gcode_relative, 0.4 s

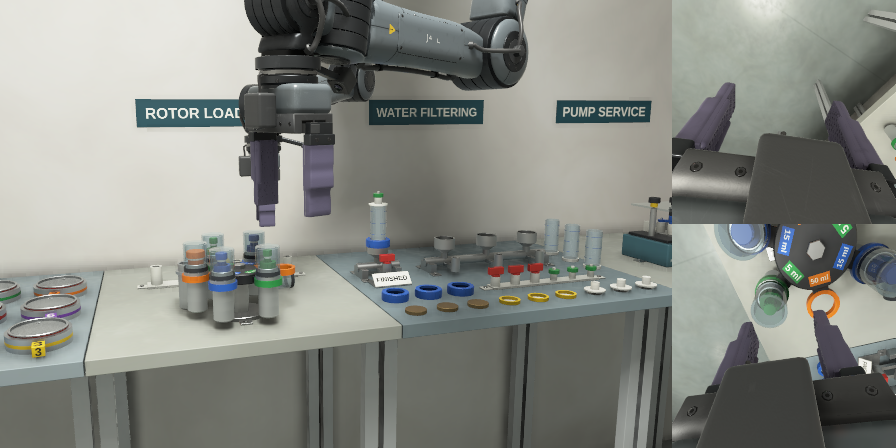R 293 -129 203, 0 0 -100, -43 -90 1, 58. L 505 293 300, 0 0 -100, 0 -100 0, 94. Base. Camera 868 865 394, -59 -79 -18, -80 60 0

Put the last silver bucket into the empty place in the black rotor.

M100 (base) -20.8 -28.4 -4.8
